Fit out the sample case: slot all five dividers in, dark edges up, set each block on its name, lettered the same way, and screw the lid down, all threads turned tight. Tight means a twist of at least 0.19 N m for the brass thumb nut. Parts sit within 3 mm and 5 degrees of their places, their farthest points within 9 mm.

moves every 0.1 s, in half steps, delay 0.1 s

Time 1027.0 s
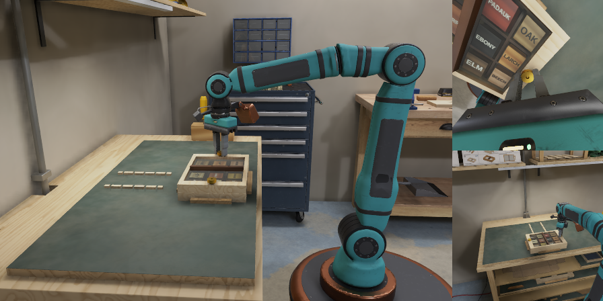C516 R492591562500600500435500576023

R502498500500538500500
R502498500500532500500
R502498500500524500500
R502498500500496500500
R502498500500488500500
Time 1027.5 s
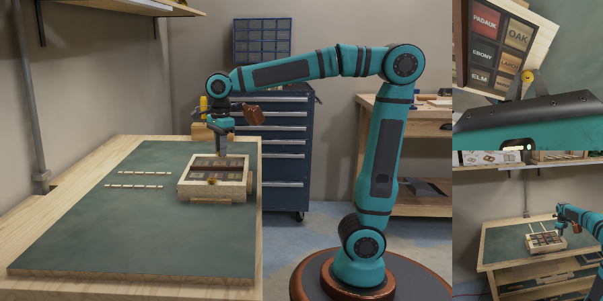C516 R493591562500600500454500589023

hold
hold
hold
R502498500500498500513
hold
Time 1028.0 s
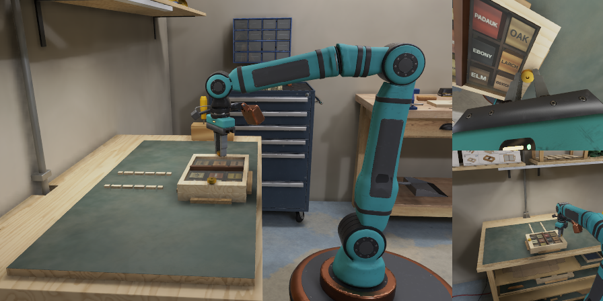C516 R493591562500600500449500586024

hold
hold
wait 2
R502494500
R502482500
R502466500
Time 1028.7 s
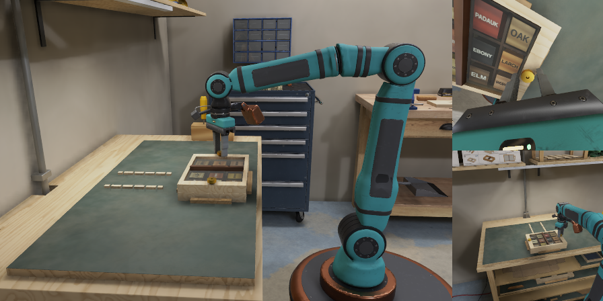C516 R493590562500600500449500586036

R502442500
R506420499500496500500
R522406497500486500500
R540402496500472500500
R566402492500452500500
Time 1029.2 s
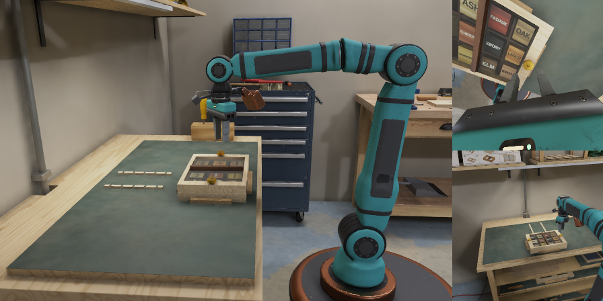C516 R495574561500600500442500582036

R581410489500440500500
R585428488500438500500
R573454489500446500540
R550480494500462500540
R528498496500478500538
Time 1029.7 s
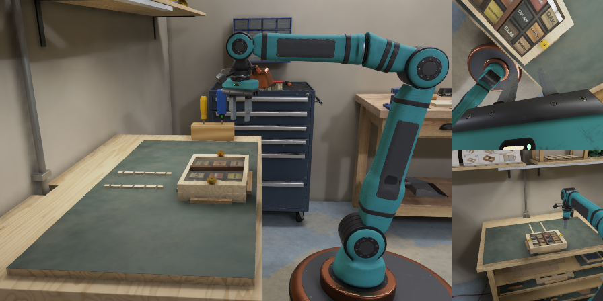C516 R510561559500600500416500554053

hold
hold
R504498499
hold
hold
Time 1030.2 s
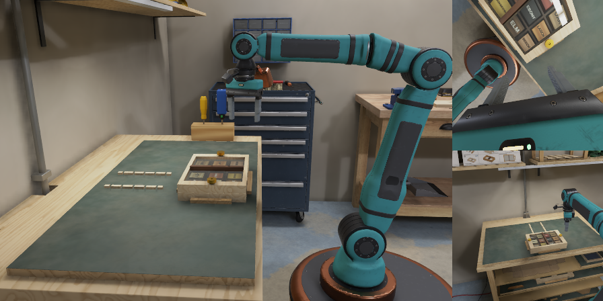C516 R512561559500600500412500548080

hold
hold
hold
hold
hold
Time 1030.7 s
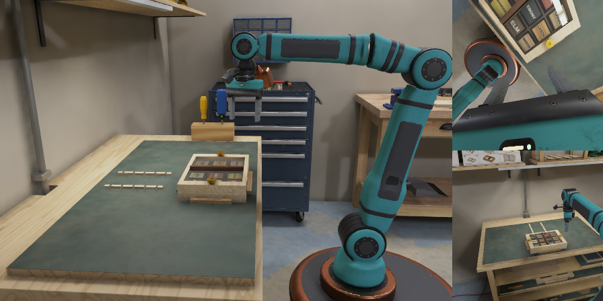C516 R512561559500600500413500548080

hold
hold
hold
hold
hold
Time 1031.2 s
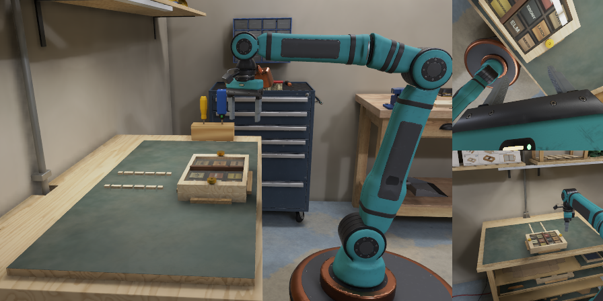C516 R512561559500600500413500548080

done
